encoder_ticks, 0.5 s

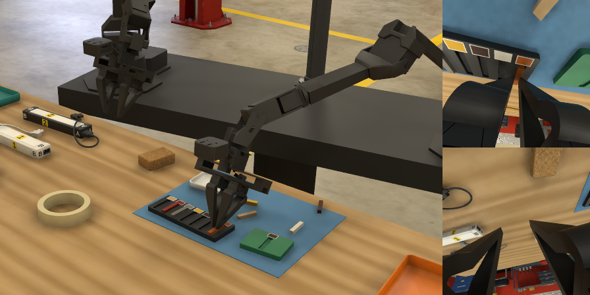R joints 39 8 110 -25 49 67, 425 -256 121, 41 -8 -91, 23 97 1, 40. L joints 42 55 51 -22 48 37, 591 73 26, 52 -9 -85, 25 97 5, 7. Camera 1523 501 657, -82 -37 -43, -43 90 3
2494,2136,3302,1761,2602,2812,40,2522,2675,2624,1801,2598,2469,7

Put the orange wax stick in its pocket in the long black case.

2494,2136,3302,1761,2602,2812,40,2521,2680,2614,1805,2609,2465,19
